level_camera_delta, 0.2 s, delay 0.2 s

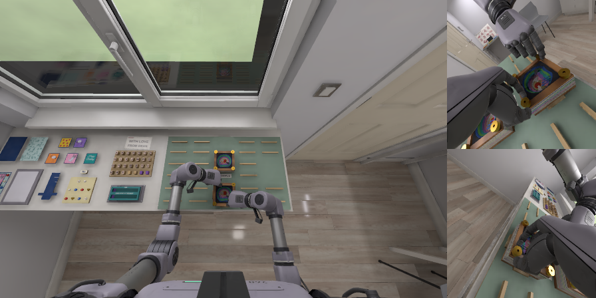R 57 849 19, -4 100 1, -100 -4 8, 11, tips 14 29 123, 22 66 125, 5 44 63, -12 42 56, -28 40 51. L -48 849 124, 4 100 -1, -100 4 9, 12, tips 17 -27 123, 22 -65 125, 5 -45 63, -12 -43 56, -28 -40 51. Base. Head 0 69. Camera 924, 0 93 36, 100 0 0

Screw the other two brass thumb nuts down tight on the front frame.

R496499500499410500502t500498500i500499500m500499503r500499503l500499503 L499500498501410500499t500500501i500501500m500500500r500501500l500500500 B500500500 E499500
